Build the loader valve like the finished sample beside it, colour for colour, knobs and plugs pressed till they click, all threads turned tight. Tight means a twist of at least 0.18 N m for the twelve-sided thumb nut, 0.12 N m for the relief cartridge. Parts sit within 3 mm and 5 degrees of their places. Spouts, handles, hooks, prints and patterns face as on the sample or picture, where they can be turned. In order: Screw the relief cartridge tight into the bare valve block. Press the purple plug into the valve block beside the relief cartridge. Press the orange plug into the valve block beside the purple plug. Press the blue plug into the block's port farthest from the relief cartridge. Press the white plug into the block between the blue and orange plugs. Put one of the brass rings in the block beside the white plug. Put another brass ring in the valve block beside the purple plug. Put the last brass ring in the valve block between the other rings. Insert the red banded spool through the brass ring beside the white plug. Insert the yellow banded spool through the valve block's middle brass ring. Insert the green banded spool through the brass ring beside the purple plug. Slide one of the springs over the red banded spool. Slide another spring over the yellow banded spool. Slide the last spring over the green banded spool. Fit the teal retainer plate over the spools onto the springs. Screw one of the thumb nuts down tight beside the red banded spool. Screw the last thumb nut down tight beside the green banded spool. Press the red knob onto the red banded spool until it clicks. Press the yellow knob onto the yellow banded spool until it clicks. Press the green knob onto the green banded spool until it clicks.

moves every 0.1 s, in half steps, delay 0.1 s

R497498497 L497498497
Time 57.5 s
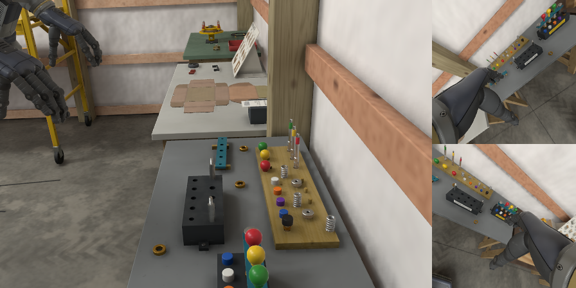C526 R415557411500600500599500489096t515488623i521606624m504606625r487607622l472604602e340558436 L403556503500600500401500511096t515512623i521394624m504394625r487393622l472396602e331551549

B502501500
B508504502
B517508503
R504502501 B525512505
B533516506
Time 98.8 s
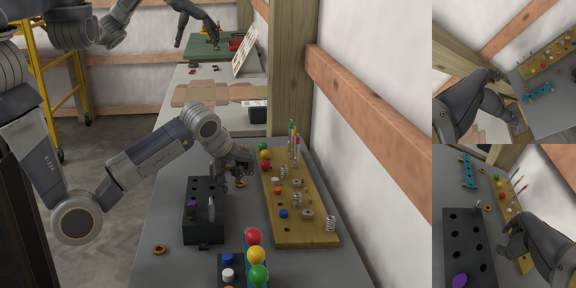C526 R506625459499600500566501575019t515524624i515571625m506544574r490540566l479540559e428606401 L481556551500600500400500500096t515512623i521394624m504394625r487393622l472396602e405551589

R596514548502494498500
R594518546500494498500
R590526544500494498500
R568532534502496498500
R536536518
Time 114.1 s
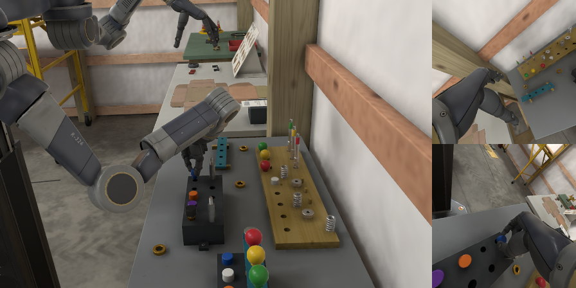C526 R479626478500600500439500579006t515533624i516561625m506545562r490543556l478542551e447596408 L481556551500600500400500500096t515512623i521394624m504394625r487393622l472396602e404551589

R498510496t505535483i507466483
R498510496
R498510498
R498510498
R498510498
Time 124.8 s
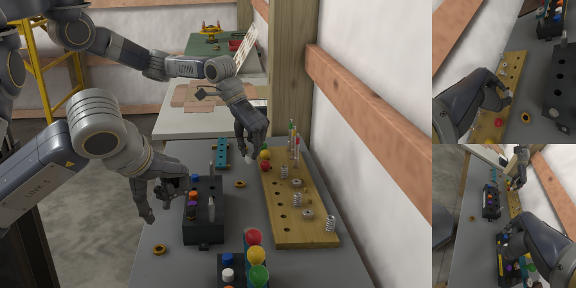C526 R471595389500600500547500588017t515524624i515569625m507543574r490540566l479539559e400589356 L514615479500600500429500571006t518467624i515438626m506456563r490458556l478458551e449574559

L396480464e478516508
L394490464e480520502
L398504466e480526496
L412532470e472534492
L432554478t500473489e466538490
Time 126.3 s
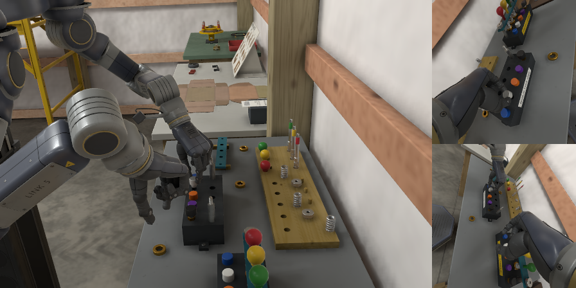C526 R471595389500600500547500588017t515524624i515569625m507543574r490540566l479539559e400589355 L479625467500600500429500571006t515467624i515437626m506455563r490457555l478458551e435587559

L500504504t504465483i507536481
L500508504t505464483
L498510504t506464482i507536480
L498510502
L498510502
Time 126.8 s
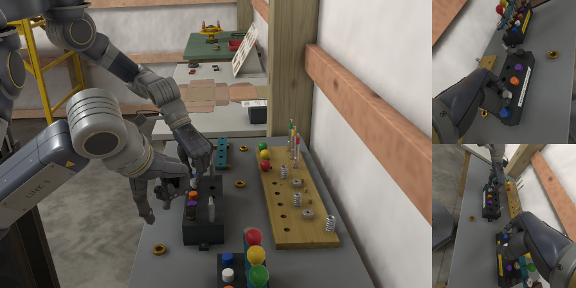C526 R471595389500600500547500588017t515524624i515569625m507543574r490540566l479539559e400589355 L480627468500600500429500571005t513467624i516438625m506455563r490457555l478458551e434587560

L498510502
L498512502
L500512502
L500510502
L498512502
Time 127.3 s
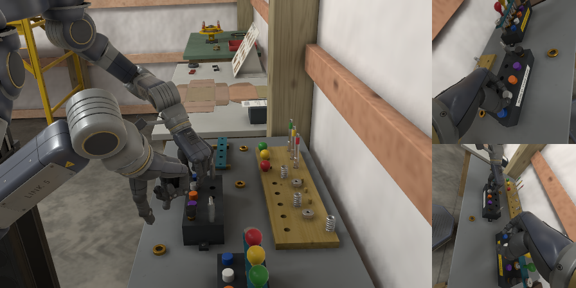C526 R471595389500600500547500588017t515524624i515569625m507543574r490540566l479539559e400589355 L480630468500600499429500571006t514467624i516438625m506455563r490457555l478458551e433588560

L498516502
L500520502t507463482i507535482
L500524504
L500526504
L500532504
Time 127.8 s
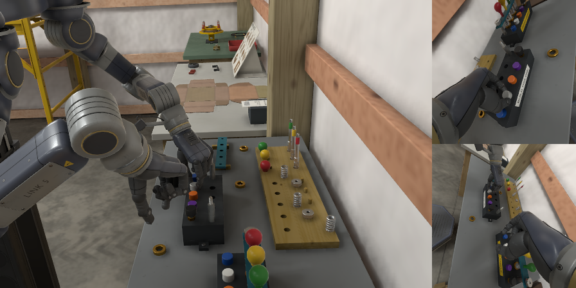C526 R470595389500600500547500588017t515524624i515569625m507543574r490540566l479539559e400589355 L480630467501600499429501571006t514468624i516439625m506455563r490457555l478458551e432588559

L500536504
L500540504
L502500502502500502500
L502500502
hold
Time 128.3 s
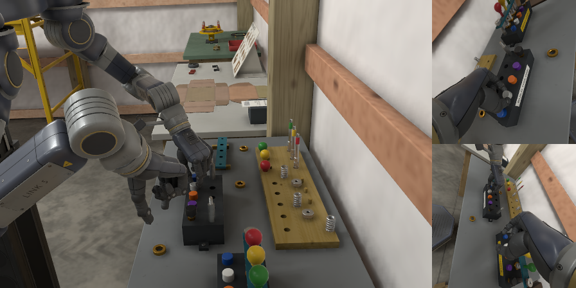C526 R470596389500600500547500588017t515524624i515569625m507543574r490540566l479539559e400589355 L480630467500600499429501571006t514468624i516439625m506455563r490457555l478458551e433589559

hold
hold
hold
L498500502502500502500
L498496502
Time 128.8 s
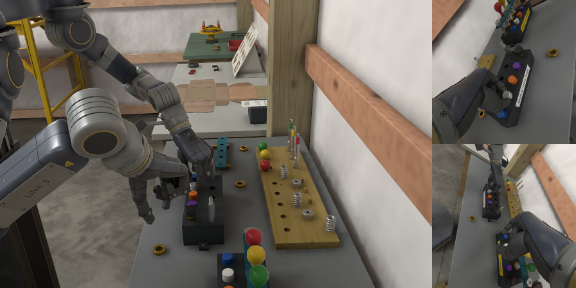C526 R471595389500600500547500588017t515524624i515569625m507543574r490540566l479539559e400589355 L480630467500600499429501571006t514468624i516439625m506455563r490457555l478458551e433589559

L498496502t506462482
hold
hold
Lt502479493i503519493
R498500502 Lt500501500i500501500
L498498502t500502500i500499500
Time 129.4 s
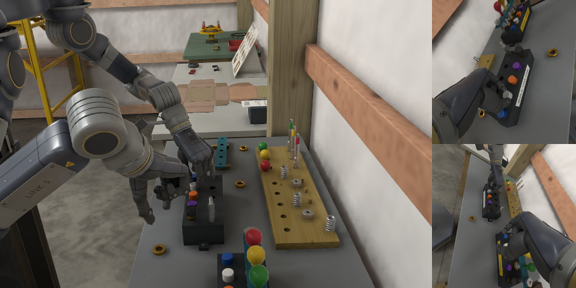C526 R471595389500600500547500588017t515524624i515569625m507543574r490540566l479539559e400589355 L480630467499600500429500571007t514468624i516439625m506455563r490457555l478458551e433588559

Lt500502500i500498500
Lt500503499i500497499
Lt501506500i500494500m500500502r500501502l500501501
Lt501505500m500501506r500504503l501503503
Lt501502500i500498500m500500506r500501505l500501504
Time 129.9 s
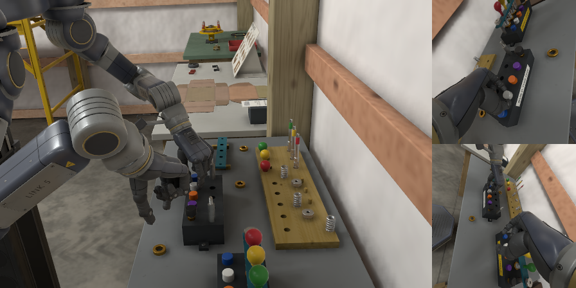C526 R471595389500600500547500588017t515524624i515569625m507543574r490540566l479539559e400589355 L480630468499600500429500571014t514474624i516434625m506455563r490457556l478458551e433588559

Lm500500506r500501504l500501503
Lm500500502r500499505l501501505
L498500502i499500500m500500502r500501505
Lm500500502l501500504
Lr500500502
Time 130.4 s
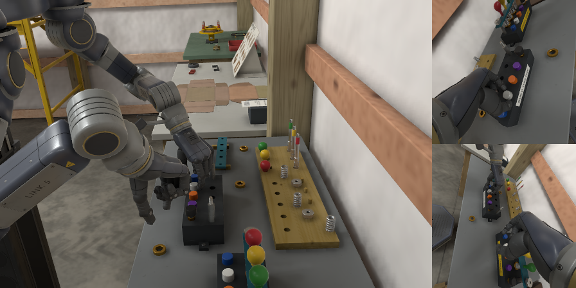C526 R471595389500600500547500588017t515524624i515569625m507543574r490540566l479539559e400589355 L480630468499600500429500571017t515476624i515431625m506456571r490459564l479461558e433588559

Lm500500502r500500501l500500501
hold
hold
L498480502t500505500i500494500m500501501
L500456504
L510434510
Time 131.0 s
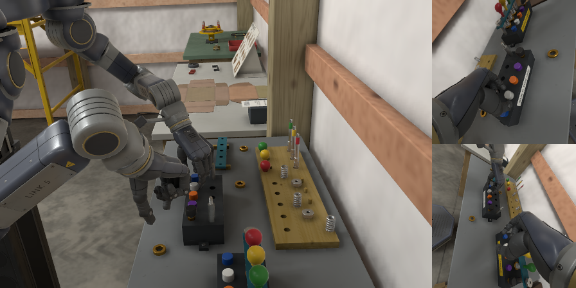C526 R471595389500600500547500588017t515524624i515569625m507543574r490540566l479539559e400589355 L480627468499600500429500571021t515478624i515428625m507456574r490460566l479461560e434588559

L524426520i500499500
L544438536e526456522
L562456552
L572476562
L572496562500498498500
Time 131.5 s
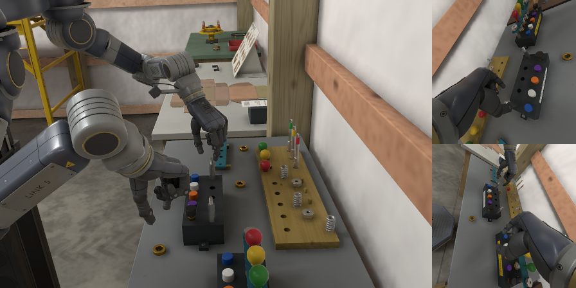C526 R471596389500600500547500588017t515524624i515569625m507543574r490540566l479539559e400589356 L491612477499600500429500571024t515480624i515426625m507457574r490460566l479461560e440579564

L570520558
L564542552
L550564542e490512498
L534582530e486520494
L518588518e486528488
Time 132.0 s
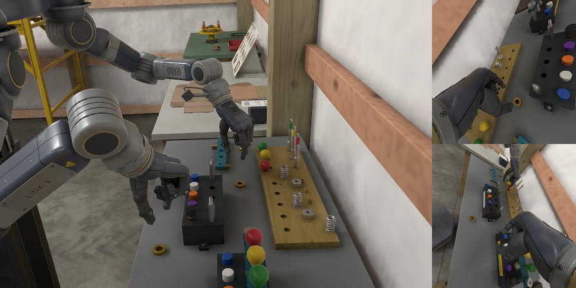C526 R471595389500600500547500588017t515524624i515569625m507543574r490540566l479539559e400589356 L508622490500600500429500570024t515480624i515426625m507457574r490460566l479461560e438578566

L508582510e486530484
L502564504e488524486
L498544502e492516490
L498522500
hold
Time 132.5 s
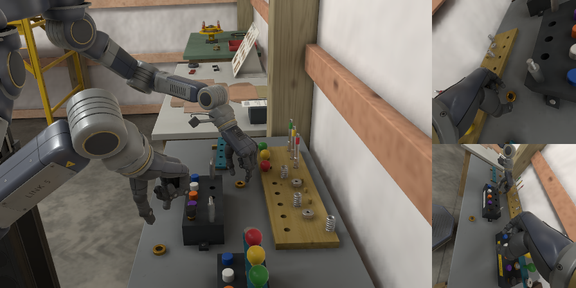C526 R471596389500600500547500588017t515524624i515569625m507543574r490540566l479539559e400589356 L510640492500600500429500570024t515480624i515426625m507457574r490460566l479461560e434584563

hold
L496498500
hold
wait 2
L498512500
L498526500500502500500t500496500i500504500
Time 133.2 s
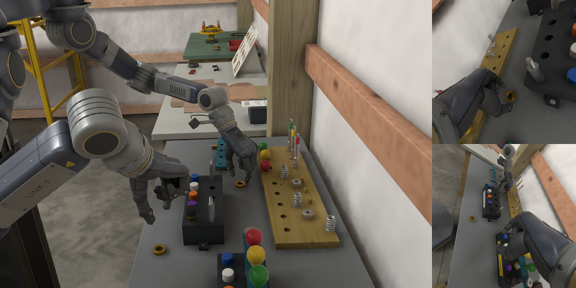C526 R471595389500600500547500588017t515524624i515569625m507543574r490540566l479539559e400589355 L510640492500600500429500570024t515480624i515426625m507457574r490460566l479461560e434584563

L498524500t500495500i500505500
L500514500i500505500
L498506500t500496500i500505500
Li500505500
Lt500497500i500506500
